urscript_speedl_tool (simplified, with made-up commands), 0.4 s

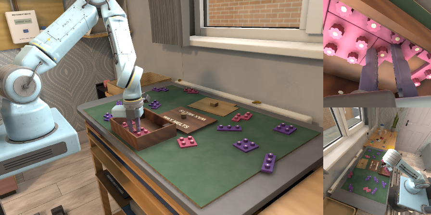R -121 399 822, 1 100 0, -98 1 21, 17. Base. Camera 431, -3 37 93, 100 8 0

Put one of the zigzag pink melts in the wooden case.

speedl(in_tool([0.001, -0.005, -0.034, 0.00, 0.00, 0.00]), a=5)
rq_move(195)
set_base([0.000, 0.000, 0.000])
